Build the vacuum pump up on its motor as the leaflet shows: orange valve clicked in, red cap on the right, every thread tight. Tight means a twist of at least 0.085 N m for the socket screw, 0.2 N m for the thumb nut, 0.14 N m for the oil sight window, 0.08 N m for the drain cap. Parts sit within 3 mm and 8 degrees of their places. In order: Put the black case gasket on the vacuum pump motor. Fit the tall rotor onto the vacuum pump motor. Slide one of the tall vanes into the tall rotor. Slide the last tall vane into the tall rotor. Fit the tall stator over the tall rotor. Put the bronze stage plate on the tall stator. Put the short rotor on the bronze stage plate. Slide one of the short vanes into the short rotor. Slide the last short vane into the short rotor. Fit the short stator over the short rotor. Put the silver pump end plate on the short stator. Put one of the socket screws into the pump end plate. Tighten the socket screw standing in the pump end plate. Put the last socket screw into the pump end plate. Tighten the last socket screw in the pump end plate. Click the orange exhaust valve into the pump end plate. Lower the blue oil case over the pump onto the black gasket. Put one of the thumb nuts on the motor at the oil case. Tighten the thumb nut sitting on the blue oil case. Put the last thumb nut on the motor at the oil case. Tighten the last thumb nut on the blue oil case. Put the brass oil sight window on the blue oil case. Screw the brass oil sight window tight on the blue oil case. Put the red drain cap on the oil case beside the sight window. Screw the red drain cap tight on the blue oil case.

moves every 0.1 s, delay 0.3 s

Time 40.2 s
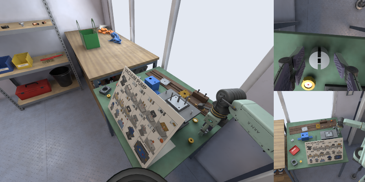C542 R590637326500600500420500441053e590572235 E500542

hold
hold
hold
hold
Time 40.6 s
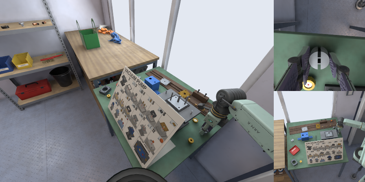C542 R591637326500600500420500441034e590572235 E500542

hold
hold
R502493500
R504485501
R505480502
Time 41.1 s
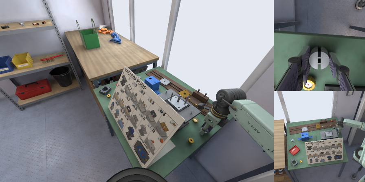C542 R591637326500600500420500440034e590572235 E500542

R504479502
R503480501
R501478502
R498472502
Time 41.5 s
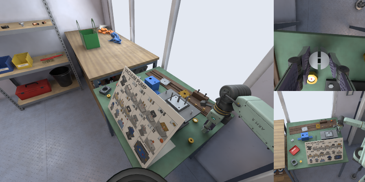C542 R592631326500600500420500441034e590570235 E500542

R495464504500501500500
R492454505
R489447506500502500500
R488445506
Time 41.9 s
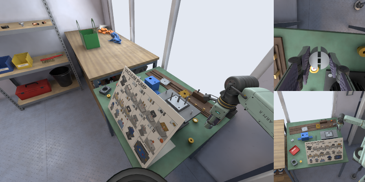C542 R592621327500600500420500441034e589565236 E500542

R486444506499502500500
R482446509
R475452512500502500500
R466463517500502500500
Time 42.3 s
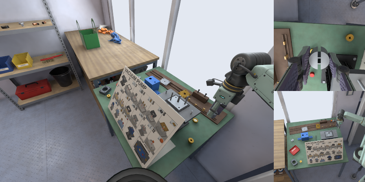C542 R588599329500600501418500443034e587554239 E500542

R457473520500502500500
R452486523e494490529
R450495524500501500500e496498532
R454501521e496500530
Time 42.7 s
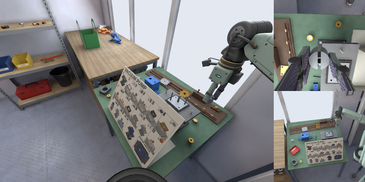C542 R576581335500600500417500445034e584543246 E500542

R463503517500501501500e498505526
R478510510e502511516
R490516505
R497513502
